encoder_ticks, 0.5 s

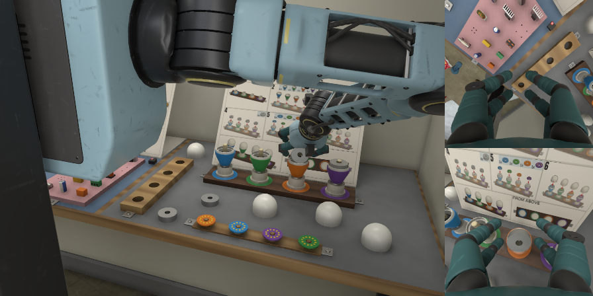R joints 73 79 -101 116 -152 24 -32, 537 -291 131, 74 24 -63, 31 -95 -1, 54, tips 19 -35 131, 19 35 131, -19 35 131, -19 -35 131. L joints 89 50 -89 121 -91 90 26, 398 147 203, 1 0 -100, 70 -71 0, 19, tips 19 18 131, 19 -18 131, -19 -18 131, -19 18 131. Torso joints 740. Base. Camera -332 -390 469, 87 31 -38, 34 -94 1
2876,2950,896,3363,317,2319,1684,54,19,-35,131,19,35,131,-19,35,131,-19,-35,131,3055,2612,1033,3423,1007,3074,2343,19,19,18,131,19,-18,131,-19,-18,131,-19,18,131,740,0,0,2048

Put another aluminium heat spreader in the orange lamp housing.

2868,2943,898,3355,302,2315,1696,48,19,-31,131,19,29,130,-19,29,131,-19,-29,131,3055,2612,1033,3423,1007,3074,2343,19,19,18,131,19,-18,131,-19,-18,130,-19,18,131,740,0,0,2048
